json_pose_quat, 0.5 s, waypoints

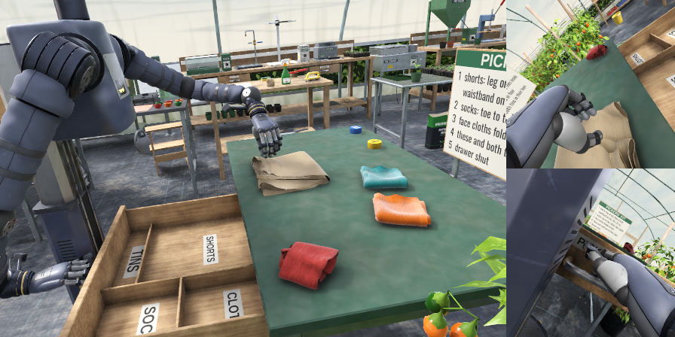R -58 -146 695, 60 17 -78, 79 1 61, 0, tips 64 96 80, 23 81 105, 5 84 111, -13 79 106, -32 103 103. L 511 93 931, 4 -21 -98, -17 96 -21, 27, tips 15 -26 124, 21 -67 125, 4 -68 125, -13 -68 122, -28 -70 109. Base. Camera 355 -960 1317, 10 92 -38, 99 -14 -9
{"right": {"position": [-0.058, -0.146, 0.695], "rotation": [0.172, 0.643, 0.690, 0.284], "gripper": 0.000, "thumb": [0.064, 0.096, 0.080], "index": [0.023, 0.081, 0.105], "middle": [0.005, 0.084, 0.111], "ring": [-0.013, 0.079, 0.106], "little": [-0.032, 0.103, 0.103]}, "left": {"position": [0.511, 0.093, 0.931], "rotation": [0.009, -0.087, 0.991, -0.105], "gripper": 0.027, "thumb": [0.015, -0.026, 0.124], "index": [0.021, -0.067, 0.125], "middle": [0.004, -0.068, 0.125], "ring": [-0.013, -0.068, 0.122], "little": [-0.028, -0.070, 0.109]}, "base": [0.000, 0.000, 0.000]}

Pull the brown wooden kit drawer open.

{"right": {"position": [-0.054, -0.145, 0.707], "rotation": [0.171, 0.638, 0.695, 0.284], "thumb": [0.065, 0.096, 0.080], "index": [0.023, 0.080, 0.105], "little": [-0.035, 0.110, 0.099]}, "left": {"position": [0.512, 0.093, 0.930], "gripper": 0.026, "index": [0.021, -0.068, 0.125], "middle": [0.004, -0.068, 0.126]}}
